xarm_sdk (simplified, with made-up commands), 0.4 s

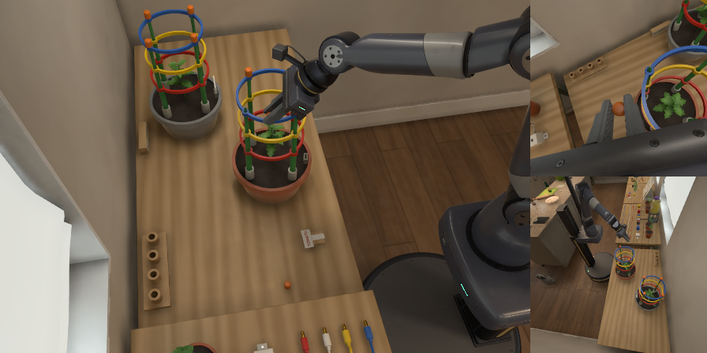R 542 -299 433, 60 -12 -79, -20 -98 0, 17. Base. Camera 667 379 1213, -9 -55 -83, -98 18 -1
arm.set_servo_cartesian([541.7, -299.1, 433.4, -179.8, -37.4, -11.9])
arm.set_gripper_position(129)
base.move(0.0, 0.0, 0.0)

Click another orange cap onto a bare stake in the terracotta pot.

arm.set_servo_cartesian([561.6, -364.9, 431.4, -180.1, -37.6, -14.1])
arm.set_gripper_position(4)
base.move(0.0, -0.2, 0.0)
